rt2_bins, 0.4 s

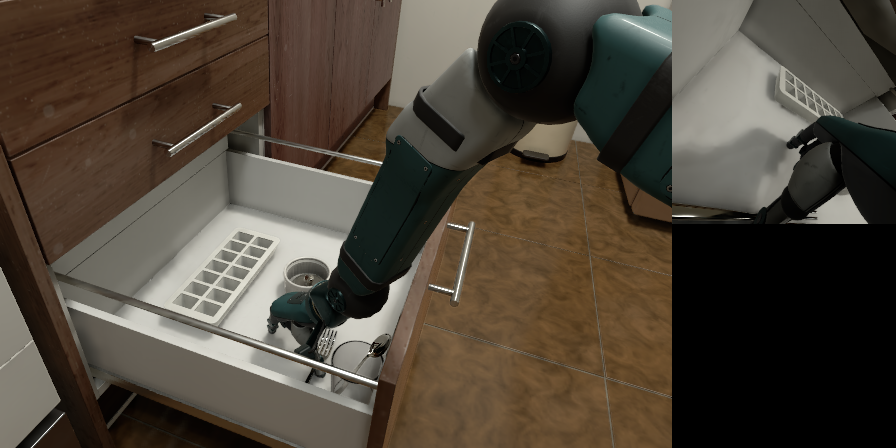R 626 -173 14, -2 -5 -100, 97 -24 -1, 72, tips 15 -12 123, 15 105 124, 6 44 74. Camera 337 252 625, 39 -72 -58, -86 -51 6

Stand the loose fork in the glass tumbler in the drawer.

0 130 127 128 125 127 131 123 128 141 128 128 118 129 128 128 128
